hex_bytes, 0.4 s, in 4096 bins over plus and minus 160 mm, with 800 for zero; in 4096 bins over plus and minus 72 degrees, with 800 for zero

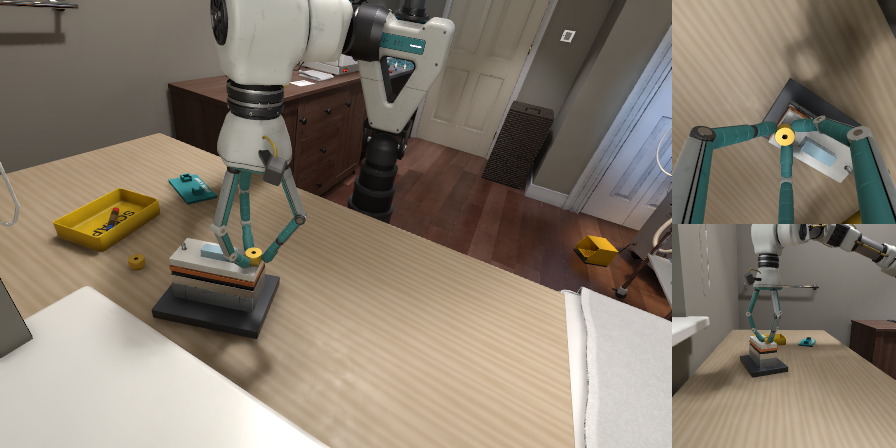R -73 321 382, 0 100 0, -100 0 9, 23, tips 0 -16 199, 16 8 200, -14 12 199. Base. Camera 1214, 8 55 83, 99 -14 0

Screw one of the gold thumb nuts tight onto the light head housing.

8047FC8008027FF6F2E5180082080E7BF7EC8037D67EF805800800800
